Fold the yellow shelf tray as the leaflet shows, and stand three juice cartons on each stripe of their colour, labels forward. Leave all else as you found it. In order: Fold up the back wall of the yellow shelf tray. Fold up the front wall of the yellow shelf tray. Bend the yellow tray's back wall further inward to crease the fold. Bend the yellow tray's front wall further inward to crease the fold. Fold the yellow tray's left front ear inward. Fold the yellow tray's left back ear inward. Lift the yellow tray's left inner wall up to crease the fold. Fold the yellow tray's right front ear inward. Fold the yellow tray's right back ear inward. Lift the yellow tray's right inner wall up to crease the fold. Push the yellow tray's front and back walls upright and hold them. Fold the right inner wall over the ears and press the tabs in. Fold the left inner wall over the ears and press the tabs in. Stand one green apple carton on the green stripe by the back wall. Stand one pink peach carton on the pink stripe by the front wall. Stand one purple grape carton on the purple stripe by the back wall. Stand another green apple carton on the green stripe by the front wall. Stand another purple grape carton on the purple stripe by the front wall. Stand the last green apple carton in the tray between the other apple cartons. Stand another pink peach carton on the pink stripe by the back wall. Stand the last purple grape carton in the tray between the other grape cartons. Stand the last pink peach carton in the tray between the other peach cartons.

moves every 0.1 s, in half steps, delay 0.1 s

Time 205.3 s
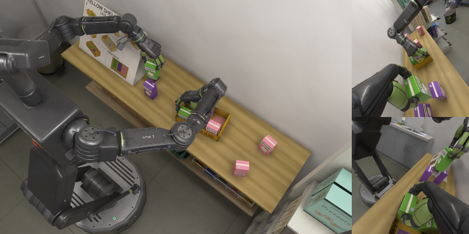C562 R507806422484595472413500549053t516513624i524581626m507581625r490543556l478542551e500749364 L467775468500600500410500543051t515486624i524421626m506421625r490457556l478458551e372739490

R496470500502502499500t500501500i500499500m500499500 L388478544497464499500
R491446509504514498500t500502500i500498500r500499502l500499501 L388482544498464501500
R483430524505530497500r500498503l500500502 L386488545501464502500
R467424547506548495500l500500502 L386492545501464502500e385486496
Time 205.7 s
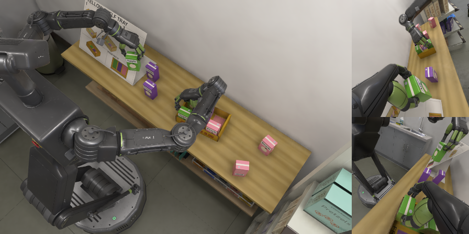C562 R506801423484595473415500553056t515511624i524582626m507582625r490542556l478541551e501747361 L444771478501600500401501517051t515486624i524421626m506421625r490457556l478458551e346738496

R454424569507560492500r500498503l500500503 L386498545498464501500e382484486
R445430583508564489500r501498503l501498505e509476478 L386506545498464501500e385486474
R439438590508568489500r500500505e505474493 L388514544498464501500e387486469
R436450593505568488500r500501504 L396520542500466500500
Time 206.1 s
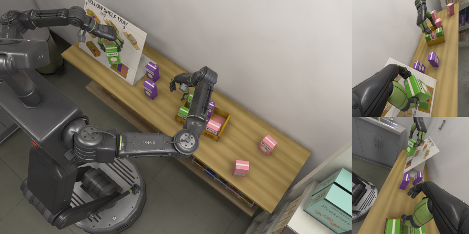C562 R497785437481597486444501583055t515512624i524582626m507581625r490539560l478541555e503743354 L419771488501600500401500488051t515486624i524421626m506421625r490457556l478458551e319735493

R434462597505568488500r500501503l500500502 L407526537501468502500
R432478602505566487500r500500502 L433522526501478502500
R432494602502566486500r500500502 L459516516501486502500
R432516602500568487500 L483508506
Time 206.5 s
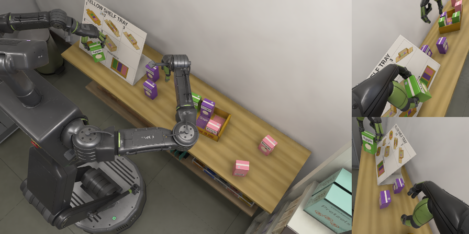C562 R483777459486599498491501600054t515512624i524582626m507581625r490540565l478540559e503738361 L399777496501600500406501466051t515486624i524421626m506421625r490457556l478458551e300732484

R436534598500568487500 L496500500
R441552589497566486500l501499501 L501496497500500500500
R451564573496562487500
R466556550497548490500 L500496496
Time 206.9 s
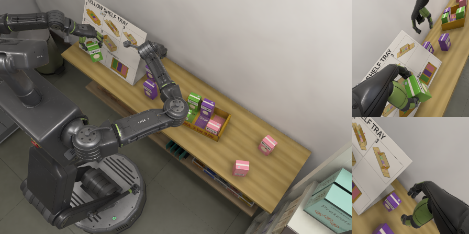C562 R470783481495600501540501592054t515512624i524582626m507581625r490540566l478539559e494739387 L397778498500600500407500463051t515486624i524421626m506421625r490457556l478458551e298731483

R482538527498530492500
R493520508498514496500e476504527
hold
hold
